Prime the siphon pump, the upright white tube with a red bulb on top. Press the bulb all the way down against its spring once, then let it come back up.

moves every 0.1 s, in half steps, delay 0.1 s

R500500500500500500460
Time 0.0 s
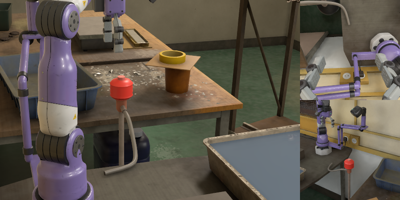C522 R481568499500600500532500405082

R503504515502494499460
R507512537506484498460
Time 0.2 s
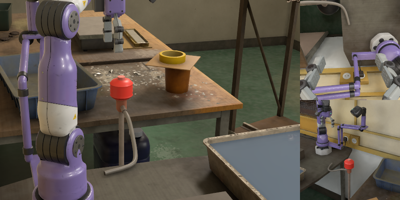C522 R481568499500600501533500406082

R508518556508474497500
R509522567511468495460
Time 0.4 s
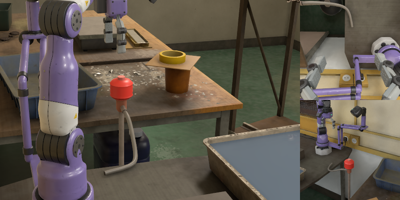C522 R482569504501600503540502408074

R508524570513468493460
R508524570513468493460
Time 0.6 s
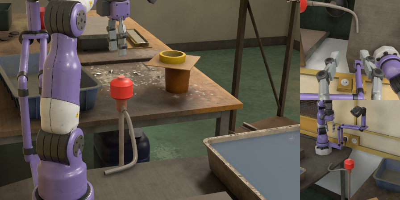C522 R483572512503600507551504414041

R507526571511466495460
R504528571511466495466
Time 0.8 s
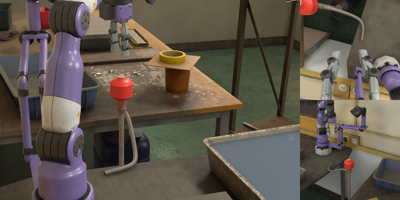C522 R484575520504599511561506421024

R501530570511466492500
R500530569513466491500
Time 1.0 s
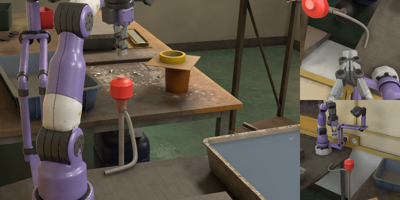C522 R484578528504599515571508430000

R497532568513468491500
R496534567511468492500
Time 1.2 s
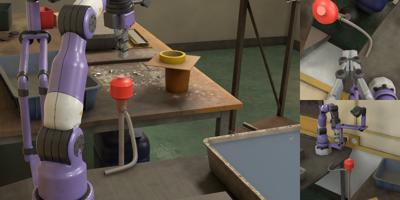C522 R484581535505598520580508440000

R496534567512468489500
R493534566512466489500
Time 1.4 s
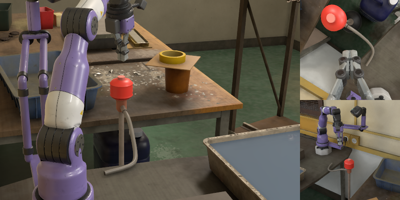C522 R484585542506597524587507451000

R493536562512468489500
R490538561512468489500
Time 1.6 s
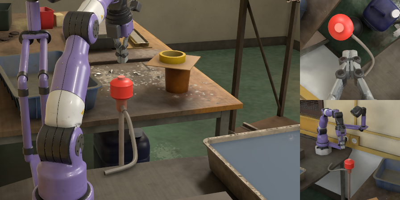C522 R483589549506596529592505462000

R491534556510470490500
R493528545509476491500
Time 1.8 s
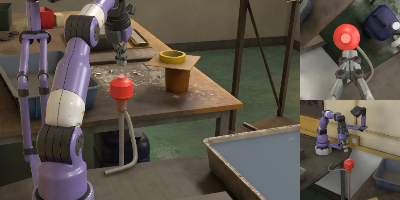C522 R482594556507594533596502474000

R495518528507486495500
R498506511503494498500
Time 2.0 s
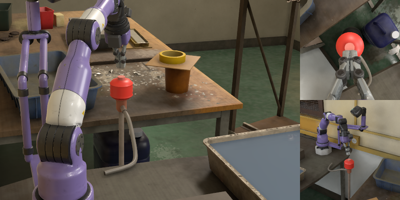C522 R482596560507593536598500481000

hold
hold
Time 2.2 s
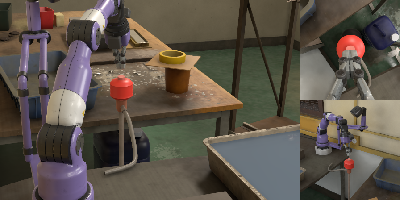C522 R482597561507593537598500483000

R500502500
R501516502
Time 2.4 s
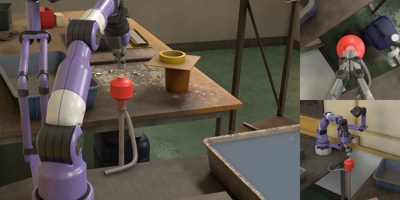C522 R482597561507593537598500483000

R501528504
R500532503
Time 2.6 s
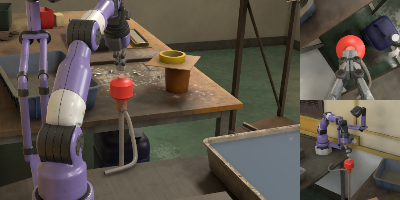C522 R482599561507593537598500483000

R500530500
R500528500
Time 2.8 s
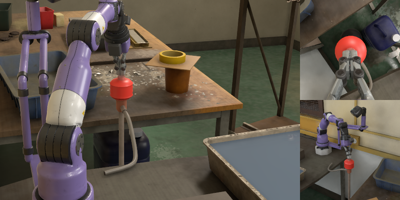C522 R482603562507593537598500483000

R500530500
R500534497
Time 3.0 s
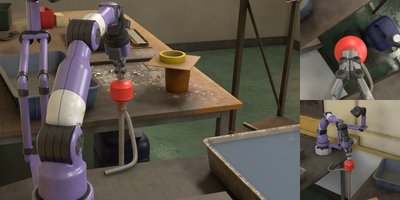C522 R482605562507593537598500483000

R500534497
R500534500
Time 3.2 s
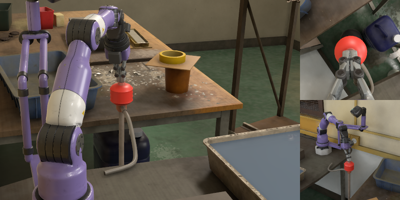C522 R482608562507592538598500483000

R500532500
R499526498
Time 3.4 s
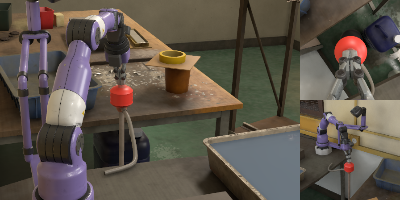C522 R482609562507592538598500483000

R500524497
hold
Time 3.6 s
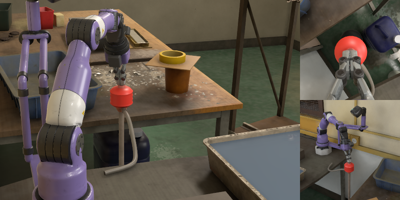C522 R482609562507592538598500483000

hold
R500510500
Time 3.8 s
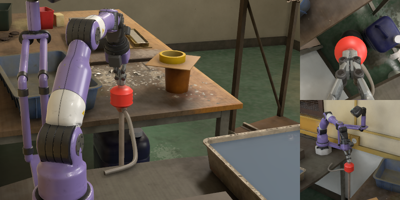C522 R482609562507592538598500483000

R500494500
R500482500
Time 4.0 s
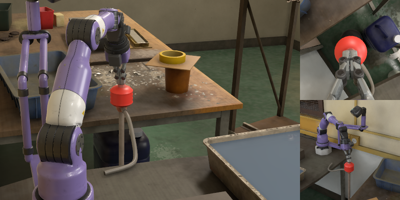C522 R482608562507592538598500483000

R500478500
R500474500
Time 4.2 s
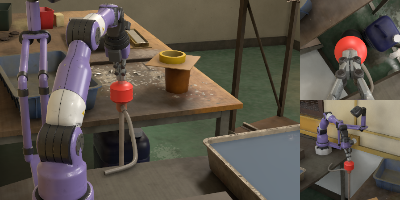C522 R482605562507593537598500483000

R500468497498500501540
R499454491500500500540
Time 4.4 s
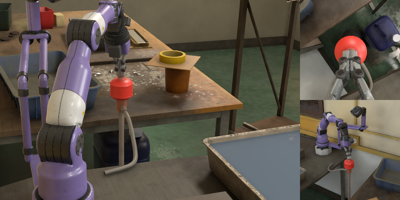C522 R482602561506593537598500483000

R496442481500500500540
R493436463500500500540
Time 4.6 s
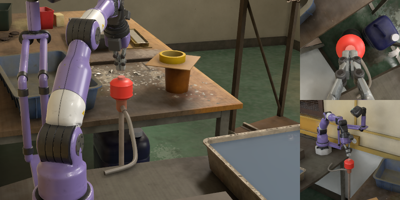C522 R481596560506593537598500483005

R491438450500500500540
R492452447500500500540
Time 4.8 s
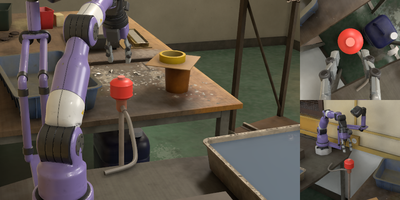C522 R481589555506593537598500482040

R492466451500500500540
R495482472497500500540
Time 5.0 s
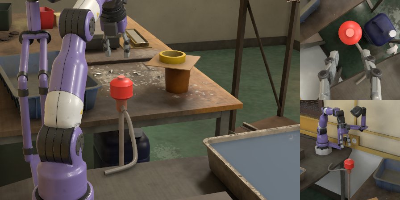C522 R480584550507592538598500482040

R499496491497500500540
R500502500500500500536
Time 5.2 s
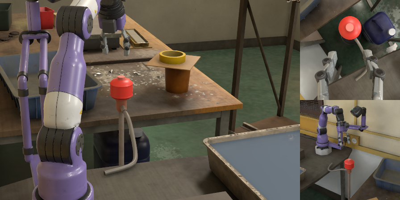C522 R479583547507593537598500482055

R500500500
hold
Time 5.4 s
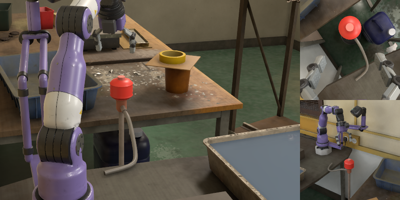C522 R479583547507593537598500483080

hold
hold
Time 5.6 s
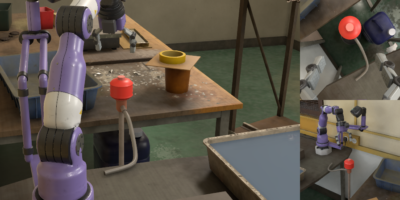C522 R479583547507593537598500483082

hold
hold
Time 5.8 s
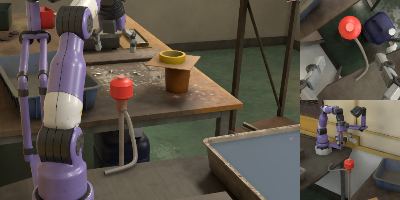C522 R479583547507593537598500482082

hold
hold
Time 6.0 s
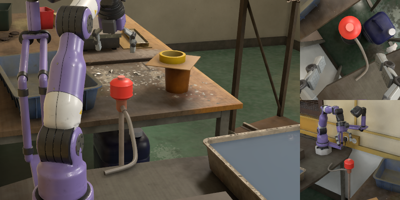C522 R479583547507593537598500482082

hold
hold
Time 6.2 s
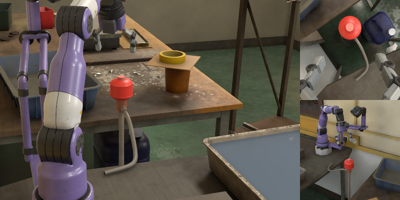C522 R479583547507593537598500482082

hold
hold
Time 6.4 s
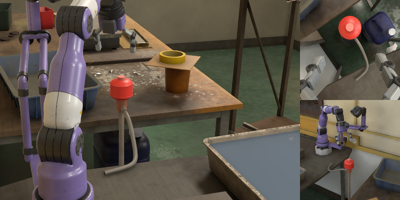C522 R479583547507593537598500482082

hold
hold
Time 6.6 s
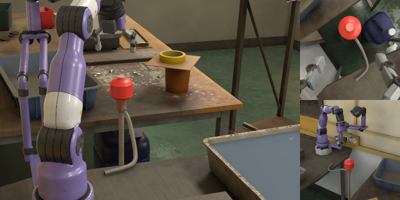C522 R479583547507593537598500482082

hold
hold
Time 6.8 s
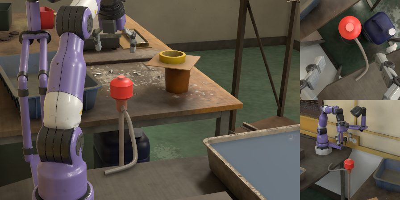C522 R479583547507593537598500482082

hold
hold
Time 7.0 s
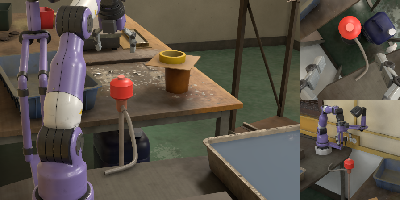C522 R479583547507593537598500482082

done
